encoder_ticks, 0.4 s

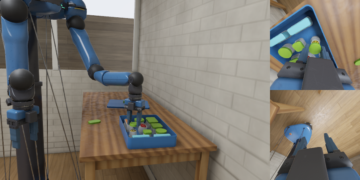R joints 37 -6 119 0 -114 -37, 326 -396 107, 0 0 -100, 0 -100 0, 62. L joints -21 32 64 0 -96 -73, 585 19 85, -1 0 -100, -100 8 0, 41. Torso joints 788. Base. Camera 931 -890 434, -35 92 -18, 93 36 4
2466,1981,3406,2048,756,1631,62,1804,2412,2776,2049,955,1217,41,788,0,0,2048

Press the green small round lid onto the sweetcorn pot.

2463,1981,3407,2047,755,1633,62,1806,2410,2768,2050,964,1214,31,788,0,0,2048
